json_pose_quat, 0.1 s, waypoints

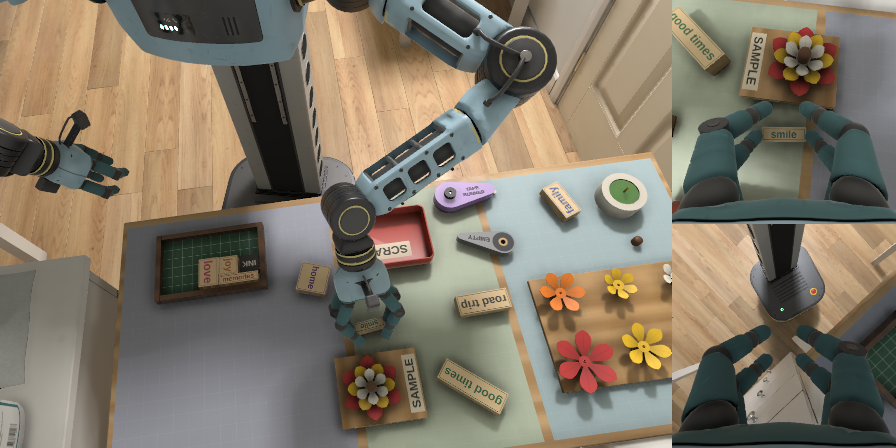R 289 -193 93, -37 21 -91, 49 87 0, 26, tips 19 -21 131, 19 21 131, -19 21 131, -19 -21 131. L 509 310 42, 54 21 -81, 36 -93 0, 27, tips 19 23 130, 19 -20 129, -19 -32 131, -19 32 131. Base. Camera 703 312 825, -43 -9 -90, -12 99 -5
{"right": {"position": [0.289, -0.193, 0.093], "rotation": [0.209, -0.246, -0.945, -0.056], "gripper": 0.026, "thumb": [0.019, -0.021, 0.131], "index": [0.019, 0.021, 0.131], "middle": [-0.019, 0.021, 0.131], "ring": [-0.019, -0.021, 0.131]}, "left": {"position": [0.509, 0.310, 0.042], "rotation": [0.058, -0.936, -0.175, -0.300], "gripper": 0.027, "thumb": [0.019, 0.023, 0.130], "index": [0.019, -0.020, 0.129], "middle": [-0.019, -0.032, 0.131], "ring": [-0.019, 0.032, 0.131]}, "base": [0.000, 0.000, 0.000]}

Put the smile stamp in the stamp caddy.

{"right": {"thumb": [0.019, -0.020, 0.131]}, "left": {"position": [0.507, 0.302, 0.063], "rotation": [0.060, -0.936, -0.172, -0.301], "thumb": [0.019, 0.024, 0.130], "index": [0.019, -0.019, 0.129], "middle": [-0.019, -0.020, 0.129], "ring": [-0.019, 0.020, 0.129]}}
